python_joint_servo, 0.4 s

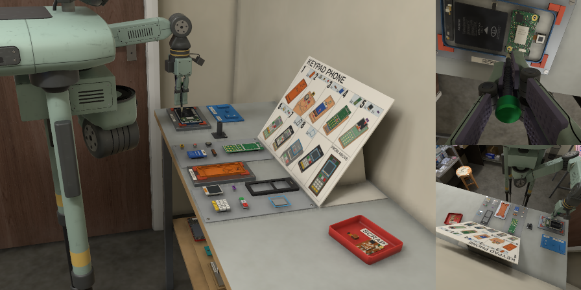R joints -105 111 72 111 64 98 -12, 523 292 936, 0 0 -100, 2 -100 0, 6. Torso joints 558. Base. Camera 26 -1025 1420, 40 81 -42, 90 -43 3
arm.servo_j([-1.841, 1.939, 1.253, 1.944, 1.111, 1.716, -0.217])
arm.gripper.move(0.006)
torso.move(0.558)
base.move(0.000, 0.000, 0.000)

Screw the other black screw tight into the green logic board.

arm.servo_j([-1.829, 1.940, 1.252, 1.950, 1.105, 1.712, -1.207])
arm.gripper.move(0.000)
